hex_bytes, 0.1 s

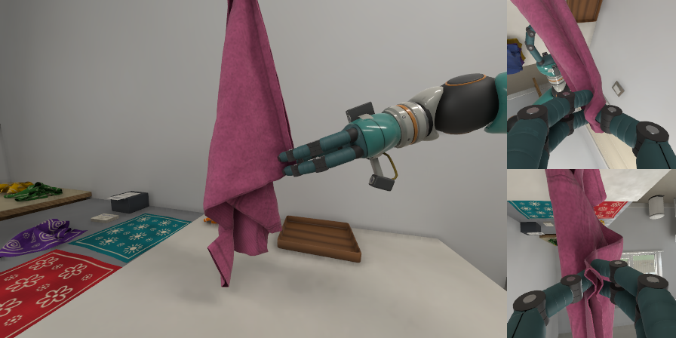R 57 30 287, -93 34 16, -18 0 -98, 0, tips 0 -5 142, 12 7 145, -12 8 145. L -31 -239 288, 74 60 32, 7 -53 84, 0, tips 0 6 143, 12 -7 146, -12 -7 145. Base. Head 18 8. Camera 1106, 0 14 99, 100 0 0

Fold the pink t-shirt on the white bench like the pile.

7F580C7B48288337E6FFF8008008008007F37FC800800800800800800800800800FFF800800800800800800800800800800800800800800
